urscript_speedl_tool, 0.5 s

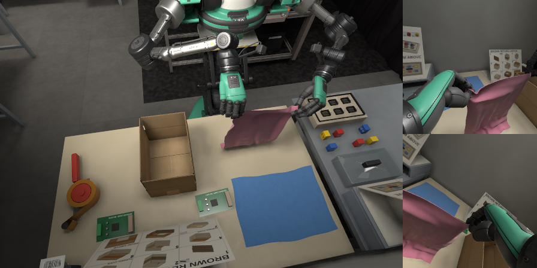R 114 601 440, 2 99 -15, 16 -15 -98, 0, tips 14 58 117, 22 55 126, 4 52 124, -12 49 122, -28 51 110. L 328 636 477, -67 71 -23, -18 15 97, 0, tips 15 -55 119, 21 -60 127, 3 -55 126, -13 -49 122, -27 -51 109. Base. Camera 1711, 0 86 51, 100 0 0

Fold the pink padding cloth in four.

speedl(in_tool([0.000, -0.054, -0.082, -0.04, 0.00, 0.00]), a=5) # right
rq_move(255) # right
set_thumb([0.000, 0.000, 0.000]) # right
set_index([0.000, 0.000, 0.000]) # right
set_middle([0.000, 0.000, 0.000]) # right
set_ring([0.000, 0.000, 0.000]) # right
set_little([0.000, 0.000, 0.000]) # right
speedl(in_tool([0.059, 0.053, -0.060, 0.03, 0.01, 0.02]), a=5) # left
rq_move(255) # left
set_thumb([0.000, 0.000, 0.000]) # left
set_index([0.000, 0.000, 0.000]) # left
set_middle([0.000, 0.000, 0.000]) # left
set_ring([0.000, 0.000, 0.000]) # left
set_little([0.000, 0.000, 0.000]) # left
set_base([0.000, 0.000, 0.000])
